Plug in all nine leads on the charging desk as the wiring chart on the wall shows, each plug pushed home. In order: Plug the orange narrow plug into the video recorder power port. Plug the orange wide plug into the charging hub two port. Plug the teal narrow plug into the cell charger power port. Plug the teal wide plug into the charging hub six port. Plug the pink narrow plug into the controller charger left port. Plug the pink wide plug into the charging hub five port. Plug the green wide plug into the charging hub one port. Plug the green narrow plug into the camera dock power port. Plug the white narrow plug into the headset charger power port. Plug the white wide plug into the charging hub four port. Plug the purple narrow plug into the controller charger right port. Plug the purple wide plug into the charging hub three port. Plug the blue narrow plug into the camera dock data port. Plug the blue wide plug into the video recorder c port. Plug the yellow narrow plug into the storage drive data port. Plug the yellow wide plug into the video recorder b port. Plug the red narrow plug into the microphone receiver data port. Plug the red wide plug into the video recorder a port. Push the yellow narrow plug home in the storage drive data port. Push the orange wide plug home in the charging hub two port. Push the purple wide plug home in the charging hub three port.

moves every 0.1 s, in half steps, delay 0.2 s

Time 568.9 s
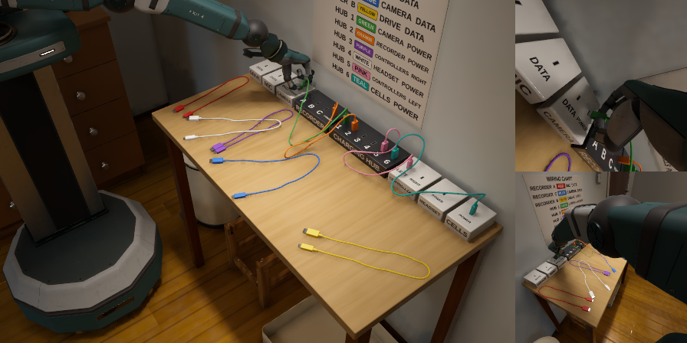C543 R524710564524592469582498557002t518535606i518558608m506545562e410623550

R490510508500498502500t502515492
R490510508
R490512510
R492512506500498500500
hold
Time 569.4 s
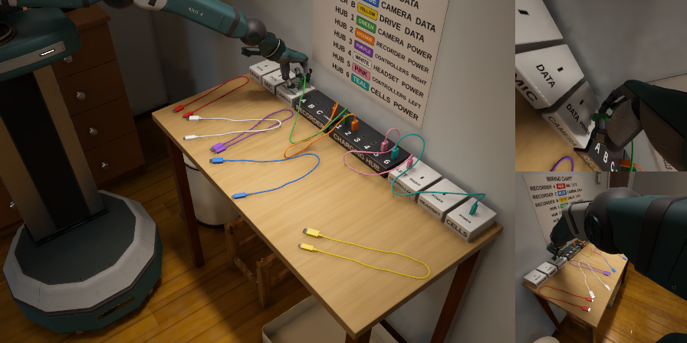C543 R522710566524592469582498558001t516535606i519558608m506545562e410621551

hold
hold
hold
R493510503
R491510502
R492512500
